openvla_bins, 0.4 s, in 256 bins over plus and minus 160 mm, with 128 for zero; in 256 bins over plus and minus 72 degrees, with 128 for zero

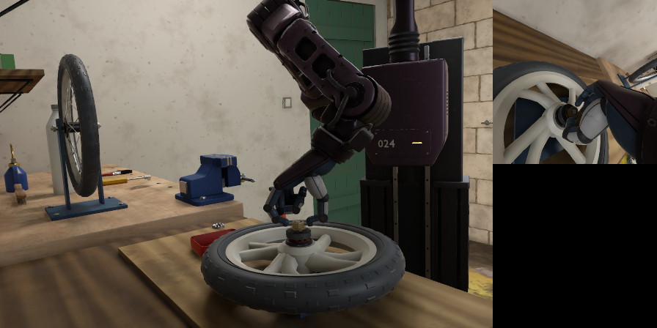R 76 93 589, 7 99 13, -98 4 22, 14, tips 14 21 91, 14 58 92, 5 36 62, -8 34 56, -18 33 50. Base. Camera 278, -6 -99 -12

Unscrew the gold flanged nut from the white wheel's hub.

128 128 128 128 126 128 18 128 132 128 129 122 128 128 128 128 128 128 128 128 128 128 128 128 128
